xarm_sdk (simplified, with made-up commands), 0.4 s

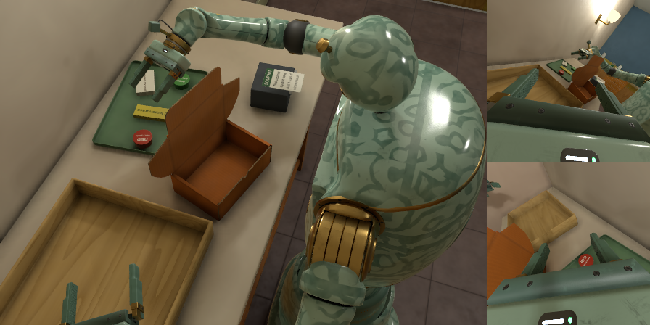R 624 -92 197, 30 85 -43, 92 -38 -11, 79. L 443 410 268, 48 -87 -7, -83 -48 29, 110. Base. Camera 107 622 1071, 19 -55 -82, -94 -34 0
right.set_servo_cartesian([623.9, -91.6, 196.7, -165.9, -63.9, 55.1])
right.set_gripper_position(610)
left.set_servo_cartesian([443.0, 409.6, 268.2, 103.9, -72.9, 15.6])
left.set_gripper_position(850)
base.move(0.0, 0.0, 0.0)

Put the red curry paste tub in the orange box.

right.set_servo_cartesian([647.5, -80.4, 110.6, -179.1, -48.3, 72.7])
left.set_servo_cartesian([443.0, 409.7, 268.2, 103.8, -72.9, 15.7])
